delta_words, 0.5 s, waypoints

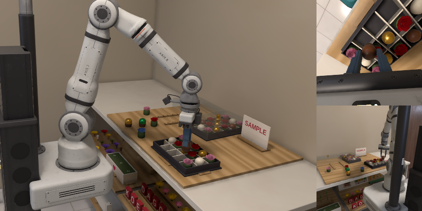R 137 518 1178, 1 100 1, 29 -1 96, 32. Base. Camera 1404, 2 31 95, 100 -6 0

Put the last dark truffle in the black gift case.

R left 17 down 38 near 11 tipaway 0 close 4 B500500500
